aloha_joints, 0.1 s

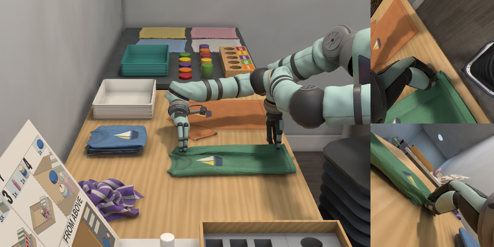R joints 39 51 -19 72 144 -83 -56, 554 -259 25, 12 48 -87, 21 84 50, 0, tips 16 36 103, 18 48 106, 6 46 105. L joints 98 -7 -81 79 105 -89 41, 282 -208 24, 1 47 -88, 3 88 47, 0, tips 15 -38 102, 18 -48 106, 3 -43 103. Torso joints 192. Base. Camera 856 1001 662, -22 -89 -40, -97 24 0
[1.708, -0.126, -1.407, 1.382, 1.827, -1.550, 0.713, 0.00, 0.015, -0.038, 0.102, 0.018, -0.048, 0.106, 0.003, -0.043, 0.103, 0.688, 0.889, -0.331, 1.250, 2.506, -1.448, -0.983, 0.00, 0.016, 0.036, 0.103, 0.018, 0.048, 0.106, 0.006, 0.046, 0.105, 0.192, 0.000, 0.000, 0.000]

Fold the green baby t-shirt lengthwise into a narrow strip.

[1.707, -0.137, -1.408, 1.369, 1.825, -1.548, 0.711, 0.00, 0.018, -0.066, 0.085, 0.016, -0.025, 0.093, 0.004, -0.035, 0.099, 0.684, 0.891, -0.326, 1.239, 2.515, -1.460, -0.991, 0.00, 0.017, 0.064, 0.086, 0.016, 0.024, 0.093, 0.004, 0.035, 0.099, 0.192, 0.000, 0.000, 0.000]
